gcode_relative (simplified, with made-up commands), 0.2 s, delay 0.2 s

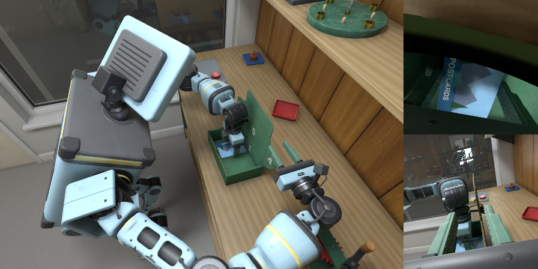R 594 -230 257, -3 100 0, 100 3 1, 40. L 531 -26 19, 0 -1 -100, 3 -100 1, 80. Base. Camera 286 -560 816, 14 62 -77, 97 -26 -4

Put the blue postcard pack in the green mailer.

T2 G91 G1 X0.0 Y1.0 Z0.5 A0.0 B0.0 C0.0 S92.5
